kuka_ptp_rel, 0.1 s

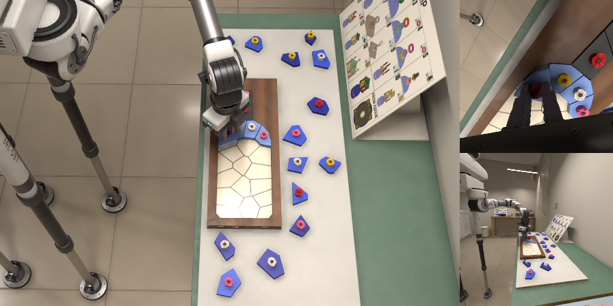R joints -67 98 103 134 93 76 148, 583 14 63, 0 1 -100, 56 83 1, 16. Torso joints 619. Base. Camera 680 -727 1246, -6 50 -86, 99 11 0

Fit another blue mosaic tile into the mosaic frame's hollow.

PTP_REL {A1 0.08, A2 -0.17, A3 0.40, A4 -0.07, A5 0.39, A6 -0.17, A7 -0.06}
GRIP(0.3)
